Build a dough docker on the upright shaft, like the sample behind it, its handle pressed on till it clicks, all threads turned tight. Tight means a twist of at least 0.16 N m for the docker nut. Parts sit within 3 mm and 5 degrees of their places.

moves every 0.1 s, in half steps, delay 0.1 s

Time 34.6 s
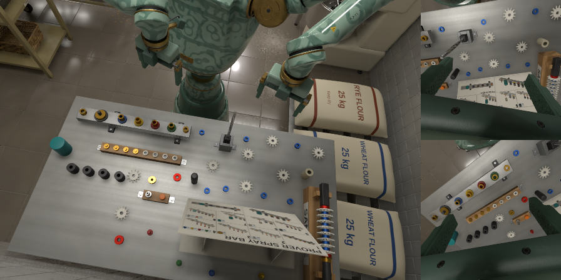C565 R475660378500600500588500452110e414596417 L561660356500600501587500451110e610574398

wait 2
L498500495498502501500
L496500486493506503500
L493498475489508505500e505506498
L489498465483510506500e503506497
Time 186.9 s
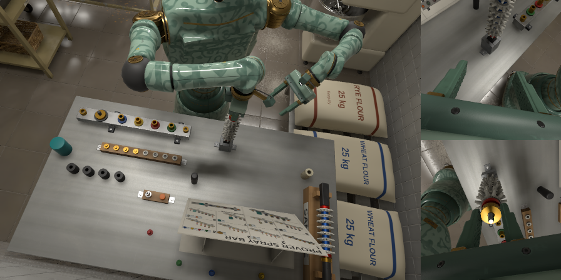C565 R534686361500600499470499405029e463641363 L573698379435571471459500591070e650677451

R498500501497610499500
R498500501498610501500
R500500500498610501500e508520494
R501500502498612501500
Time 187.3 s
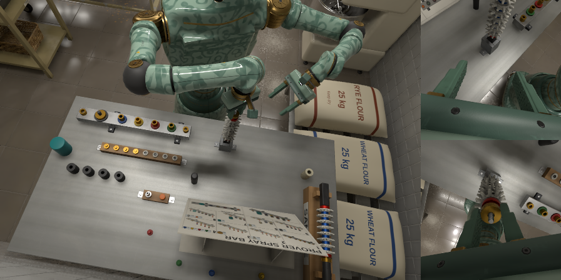C565 R534686361500600499409500458029e463644362 L573698379435571471459500591070e650677451

R499500503500612500500
R499500503500610500500
R499500503500610500500
R501500502500606500500
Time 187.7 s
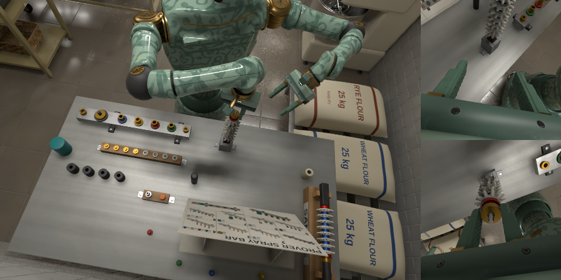C565 R534686361500600499408500539029e464648360 L573698379435571471459500591070e650677451

R501500502500592500500
R499500503500572500512
R499500503500540500500
hold
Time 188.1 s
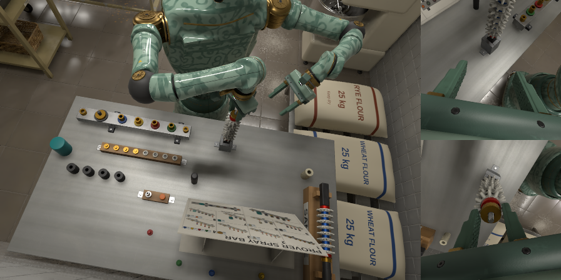C565 R534686361499600500453500588042e465652360 L573698379435571471459500591070e650677451

hold
R500500500500494500500
R500500500500472500500
R498498501500444500500e501494502
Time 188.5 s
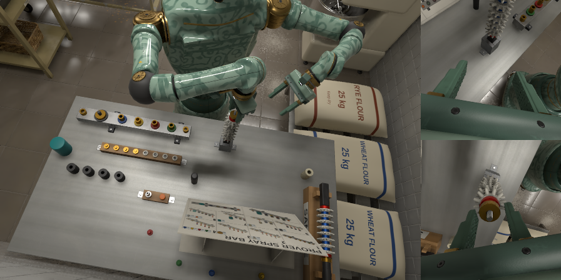C565 R534686361499600500457500590041e465652359 L573698379435571471459500591070e650677451

R498498501500418500500
R498498501500400500500
R500500500501392502500
R500500500501390502500
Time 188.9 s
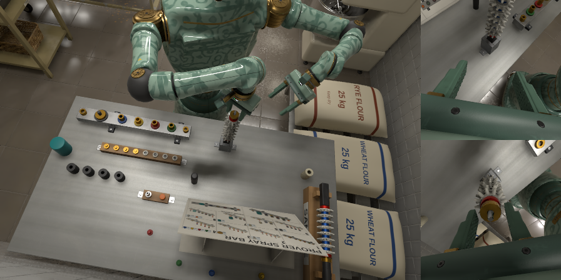C565 R534686361499600499415500553041e464649360 L573698379435571471459500591070e649676451

R501498502502390499500
R498498501502390499500
R498498501502390499500
R500498500500390500500e496492502
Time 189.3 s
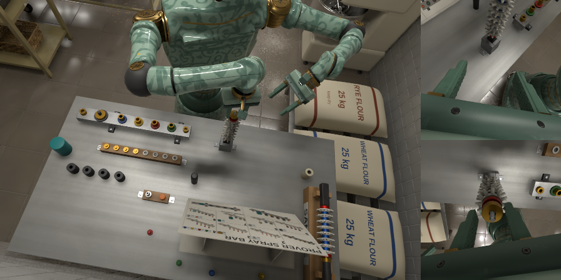C565 R534686361499600499401499483041e463645361 L573698379435571471459500591070e650676451

R501498502500390500500
R501500502500390500500
R498498501502390499500
R498498501503390501500
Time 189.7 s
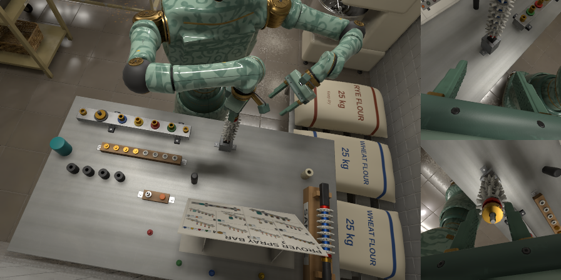C565 R534686361500600499455499411041e463642362 L573698379435571471459500591070e650676451

R500498500501390502500
R500498500500390500500
R499498503502388499500
R498500501502390499500
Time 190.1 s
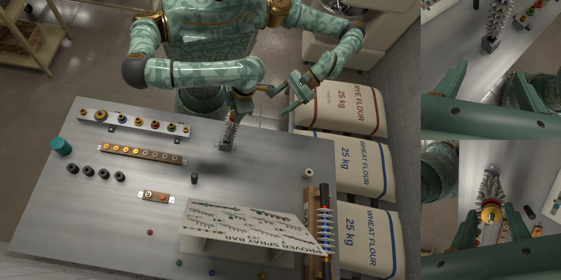C565 R534686361500600499536499407041e462639364 L573698379435571471459500591070e650676451

R500500500500390500500
R500498500500392500500
R499498503501408502500
R499498503501430502500
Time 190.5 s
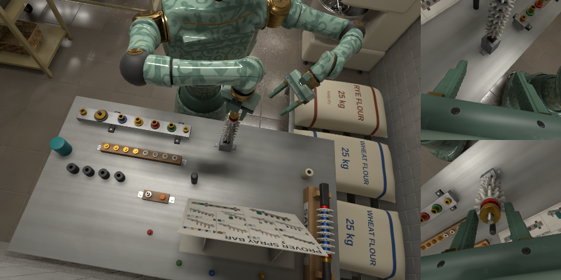C565 R534686361500600500593500463041e462636365 L573698379435571471459500591070e650676451

R501500502500462500500
R500500500500488500500
R498498501500498500500
R498498501500500500460
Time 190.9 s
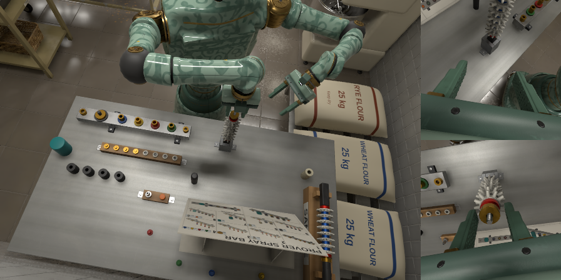C565 R534686361500600500600500496041e462635365 L573698379435571471459500591070e650676451

hold
hold
hold
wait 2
R500500500500528500500
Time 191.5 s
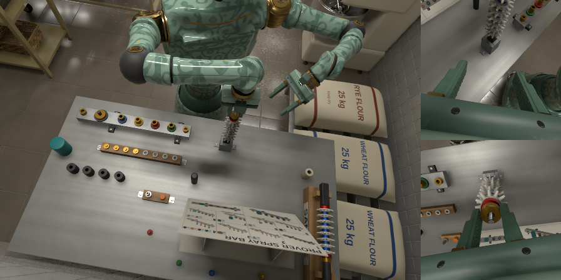C565 R534686361500600500600500496029e462635365 L573698379435571471459500591070e650676451

R500500500500558500500e498512495
R501500502500584500500
R501500502499602498500
R501500502497608499500
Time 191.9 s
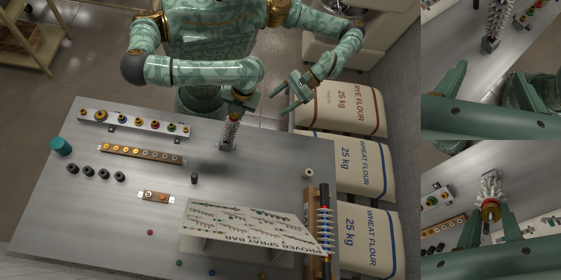C565 R534686361500600500591500459029e462637364 L573698379435571471459500591070e650676451

R498500501497610499500
R500500500499610498500
R500500500499610498500
R498500501498610501500
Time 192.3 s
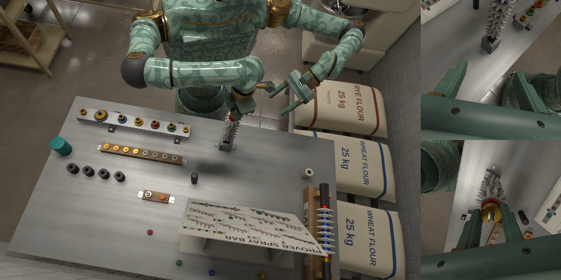C565 R534686361500600500531500405029e462639364 L573698379435571471459500591070e650676451

R499500503498610501500
R501500502498610501500e506518493
R498500501498610501500
R498500501498610501500
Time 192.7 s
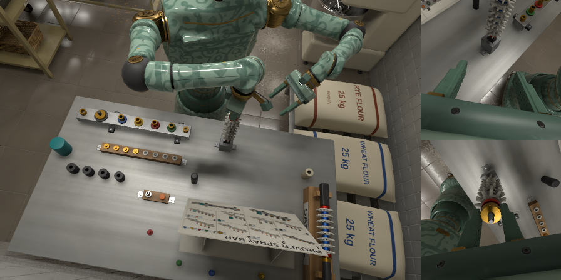C565 R534686361500600499451499413029e463642362 L573698379435571471459500591070e650676451

R499500503498612501500
R499500503498612501500
R499500503498610501500
R500500500498610501500
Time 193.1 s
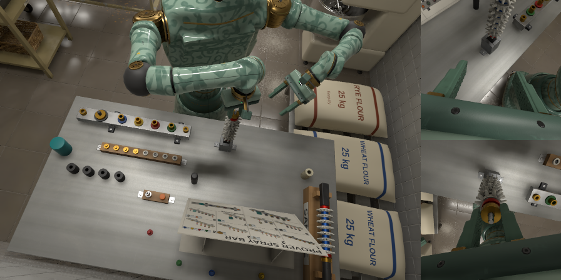C565 R534686361500600499402500478029e463645361 L573698379435571471459500591070e650676451

R501500502500610500500e510524493
R499500503500610500500
R499502503500606500500
R499502503500592500500
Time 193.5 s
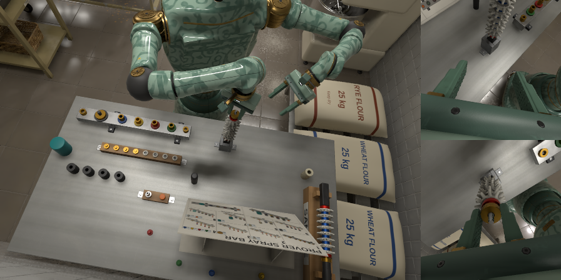C565 R534686361499600499418500557029e464649360 L573698379435571471459500591070e650676451

R501500502500572500513
R501500502500540500500
hold
R498500501
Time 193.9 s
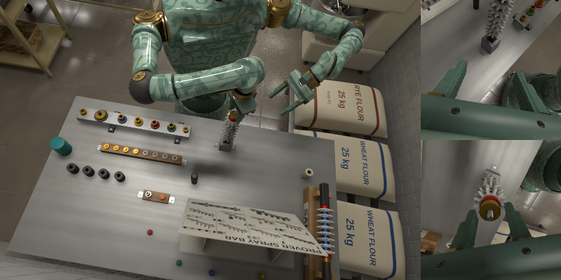C565 R534686361499600499458500591042e465652359 L573698379435571471459500591070e650676451

R498500501500496500500
R498500501500472500500
R500498500501444502500
R500498500501418502500
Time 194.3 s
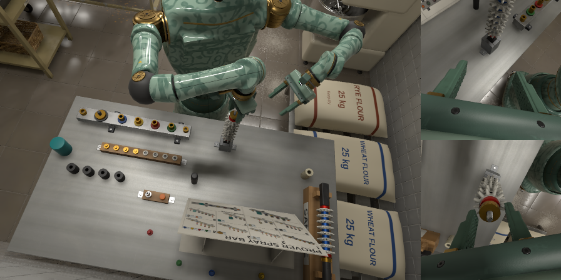C565 R534686361499600499455500589042e465652360 L573698379435571471459500591070e650676451

R500498500500398500500
R498500501502392499500
R498498501502390499500e495484504
R501498502500390500500
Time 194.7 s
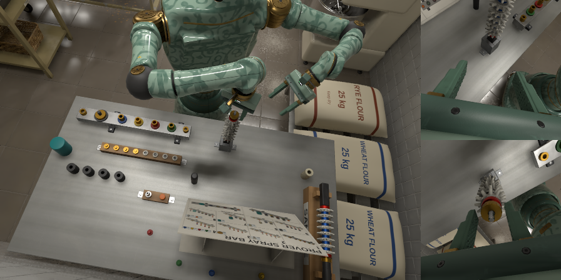C565 R534686361499600499406499534042e464647361 L573698379435571471459500591070e650676451

R501498502500390500500
R498498501500390500500
R498498501502390499500
R500500500503390501500
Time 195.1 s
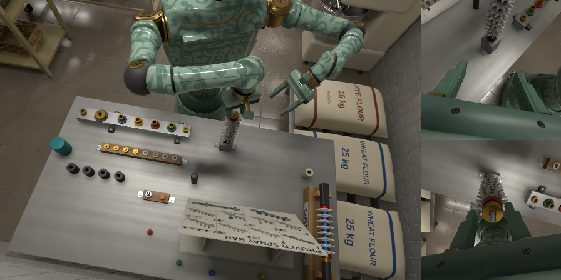C565 R534686361500600499412499453042e463643362 L573698379435571471459500591070e649676451

R500498500500390500500e497490503
R501498502500390500500
R499498503500390500500
R498500501500390500500
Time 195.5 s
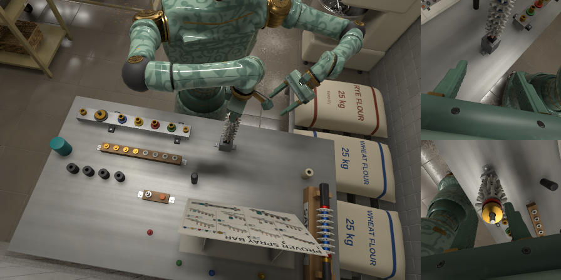C565 R534686361500600499465499406042e462641363 L573698379435571471459500591070e650676451

R500500500503390501500
R500498500503390501500
R500498500500390500500
R499498503500390500500
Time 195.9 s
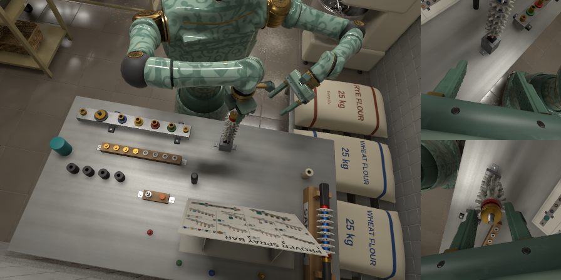C565 R534687361500600500546500411042e462638364 L573698379435571471459500591070e650676451

R499498503503392501500e503498501
R498498501500408500500
R500500500500430500500
R498500501500460500500
